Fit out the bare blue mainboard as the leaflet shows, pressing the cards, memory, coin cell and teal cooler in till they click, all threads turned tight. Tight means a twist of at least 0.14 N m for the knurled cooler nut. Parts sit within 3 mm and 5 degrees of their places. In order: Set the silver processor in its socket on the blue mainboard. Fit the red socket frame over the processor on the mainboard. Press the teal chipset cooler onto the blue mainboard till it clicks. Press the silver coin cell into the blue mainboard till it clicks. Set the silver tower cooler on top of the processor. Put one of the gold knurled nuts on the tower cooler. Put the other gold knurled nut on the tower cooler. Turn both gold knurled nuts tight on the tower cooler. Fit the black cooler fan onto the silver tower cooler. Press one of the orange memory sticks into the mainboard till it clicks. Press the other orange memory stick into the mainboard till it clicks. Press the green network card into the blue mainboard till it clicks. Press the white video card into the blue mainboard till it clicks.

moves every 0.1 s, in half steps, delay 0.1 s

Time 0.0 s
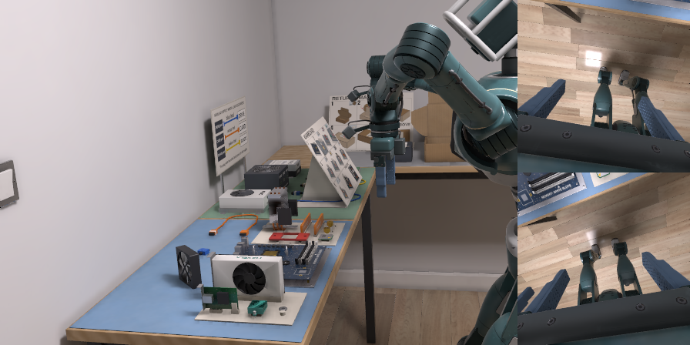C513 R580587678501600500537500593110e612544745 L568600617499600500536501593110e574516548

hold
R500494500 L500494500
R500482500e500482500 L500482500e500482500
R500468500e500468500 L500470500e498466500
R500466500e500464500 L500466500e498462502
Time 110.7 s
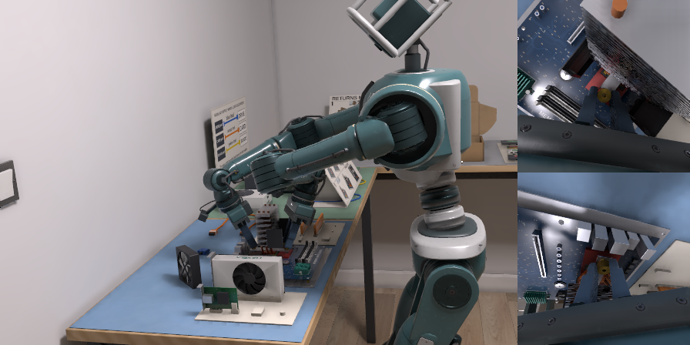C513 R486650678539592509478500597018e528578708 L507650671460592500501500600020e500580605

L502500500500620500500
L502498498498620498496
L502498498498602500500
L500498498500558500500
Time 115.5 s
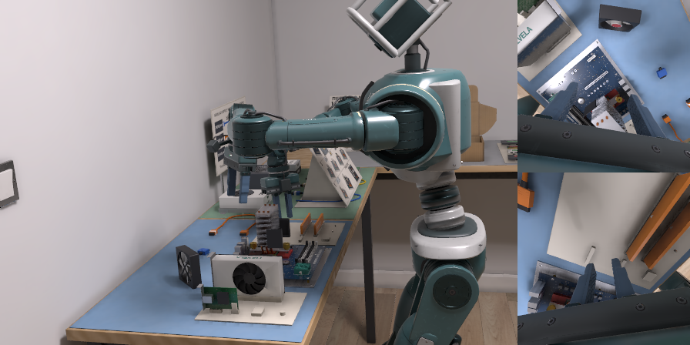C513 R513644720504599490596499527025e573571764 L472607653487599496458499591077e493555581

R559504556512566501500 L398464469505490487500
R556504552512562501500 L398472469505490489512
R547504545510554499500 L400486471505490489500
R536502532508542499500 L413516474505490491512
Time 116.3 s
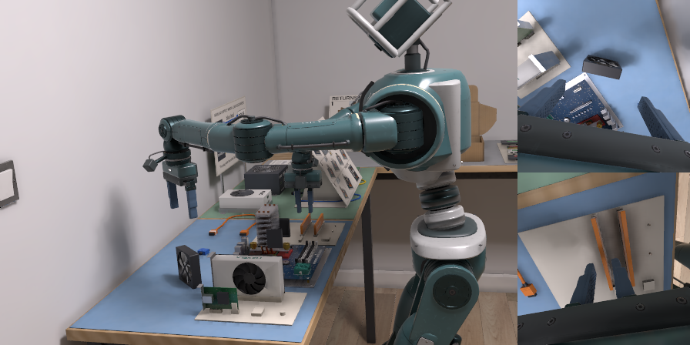C513 R527645733500600500596500473025e589569769 L443618643501600500449500586110e493562588

L500586502
L502560502
L500528500
hold
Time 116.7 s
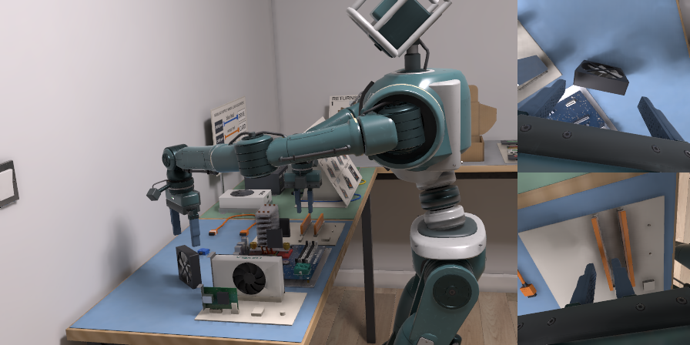C513 R527645733501600500596499473025e589569769 L443632643500600500449500586110e494568589

hold
L500500500
L500506498
L501518492
L501532488
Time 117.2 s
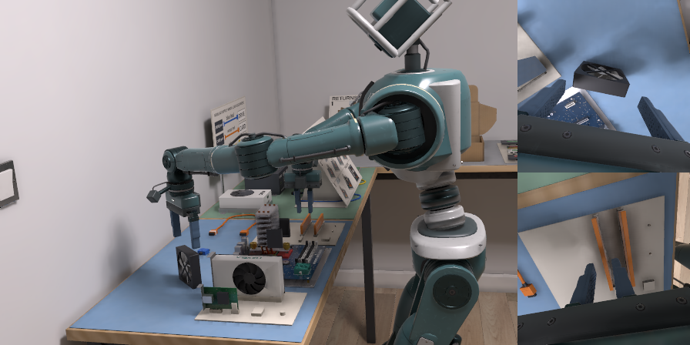C513 R527645733501600500596499473025e589569769 L443632643500600500449500586110e494568589

L501540492
L500538498
L500532502
L500524500
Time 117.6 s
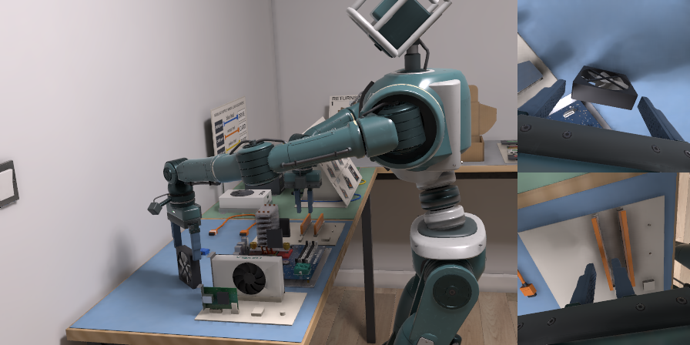C513 R527645733501600500596499473025e589569769 L443641642500600500449500586110e495572589

hold
hold
L500500500500500500475
hold
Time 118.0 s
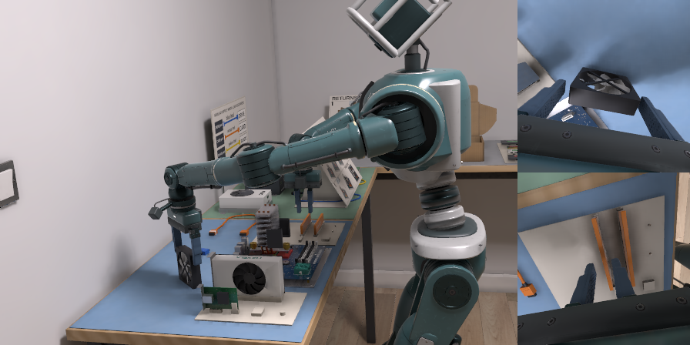C513 R527645733501600500596499473025e589569769 L443642642500600500449500586109e495573589

hold
hold
hold
hold
L500472500
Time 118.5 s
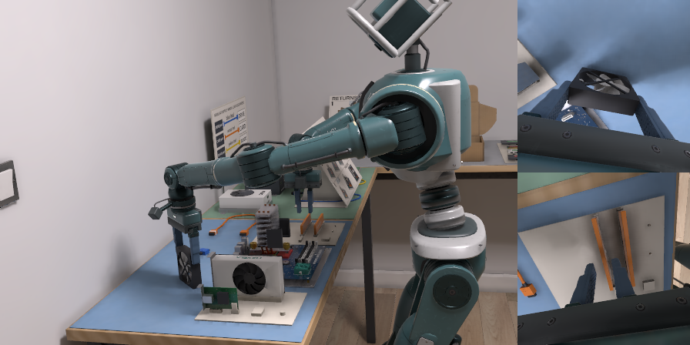C513 R527645733501600500596499473025e589569769 L443642642500600500449500586092e495573589

L500442500500500500504
L498410500
L502396502
L502386502
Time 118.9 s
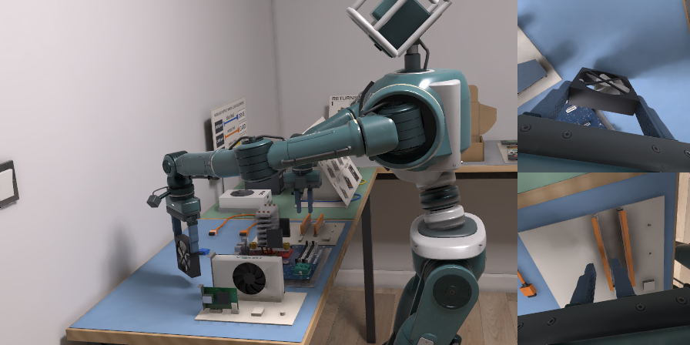C513 R527645733501600500596499473025e589569769 L443629642500600500449500586092e494565586

L510388503500504500500
L537404510500512500500
L566426519500522500500
L591454526500530500500
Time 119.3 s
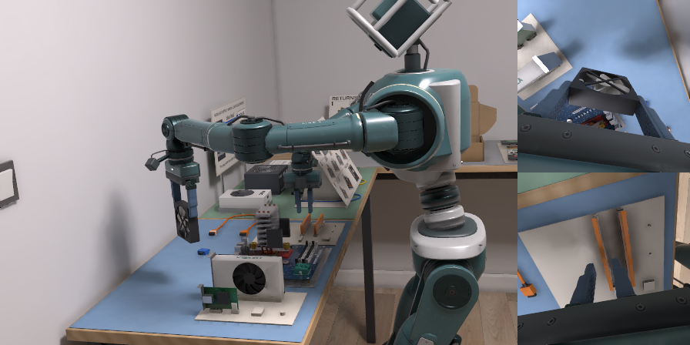C513 R527645733501600500596499473025e589569769 L448608643499600500454500589092e493556582

L604476529500534498500
L608486530500534498500
L610488530500536498500
L612488530500536500500
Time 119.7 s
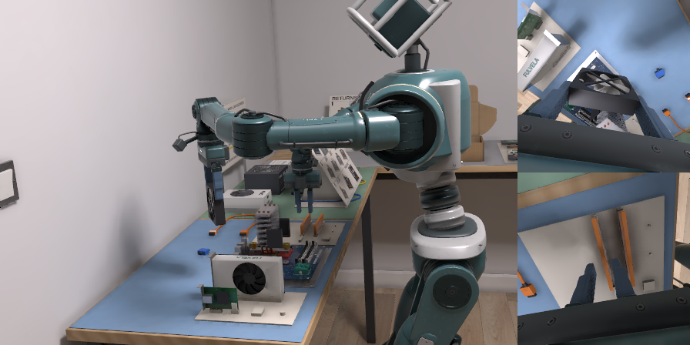C513 R527645733501600500596499473025e589569769 L469602649499600500477500597092e493554578

L610488530500536500500
L610488532500536498500
L608488532498536498500
L606492532498534500500
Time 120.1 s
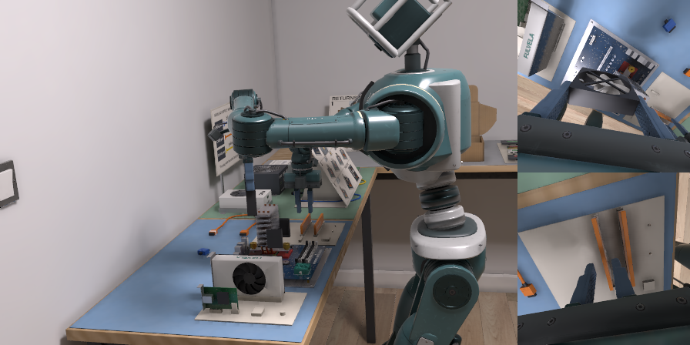C513 R527645733501600500596499473025e589569769 L492599656499600500503500600092e493553582

L601502537500534500500
L566530549500526498500
L527560557500516498500
R500500500 L496566551
